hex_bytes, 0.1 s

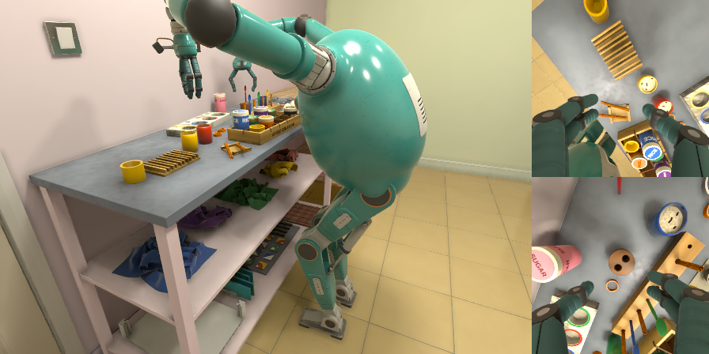R -114 204 1505, 1 100 3, 100 -1 8, 74, tips 0 -46 145, 12 45 146, -12 45 146. L -220 122 876, 0 100 -1, -47 1 88, 61, tips 0 40 145, 12 -38 147, -12 -38 147. Base. Camera 1167, -1 41 91, 100 3 0

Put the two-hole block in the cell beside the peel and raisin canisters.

8338058917F87E97EA692800800800800800800800800800800800800800800800825800800800800800800800800800800800800
